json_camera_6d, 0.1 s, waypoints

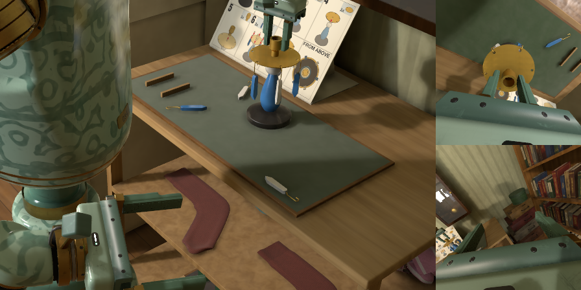R -42 116 846, 95 -7 31, 26 74 -63, 110. L 136 -240 1633, -4 83 56, -80 -36 48, 38. Base. Camera 1656, 4 -83 -56
{"right": {"position": [-0.042, 0.116, 0.846], "rotation": [0.179, -0.673, -0.718, 0.258, 0.736, -0.626], "gripper": 0.110}, "left": {"position": [0.136, -0.240, 1.633], "rotation": [-0.595, 0.429, -0.679, -0.803, -0.359, 0.476], "gripper": 0.038}, "base": [0.000, 0.000, 0.000]}

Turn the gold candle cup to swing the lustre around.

{"right": {"position": [-0.042, 0.115, 0.846], "rotation": [0.179, -0.673, -0.718, 0.258, 0.736, -0.626], "gripper": 0.110}, "left": {"position": [0.136, -0.240, 1.633], "rotation": [-0.600, 0.427, -0.677, -0.799, -0.360, 0.481], "gripper": 0.000}, "base": [0.000, 0.000, 0.000]}
